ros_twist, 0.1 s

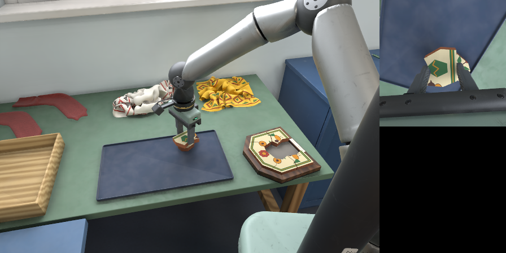R 416 379 79, 1 0 -100, 74 67 1, 49. Base. Camera -227 289 650, 77 9 -63, 9 -100 -3

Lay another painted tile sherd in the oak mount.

twist: {linear: {x: 0.017, y: -0.246, z: -0.001}, angular: {x: 0.03, y: -0.02, z: -1.30}}
gripper: {position: 0.039}
cmd_vel: {linear: {x: 0.000, y: 0.000}, angular: {z: 0.00}}
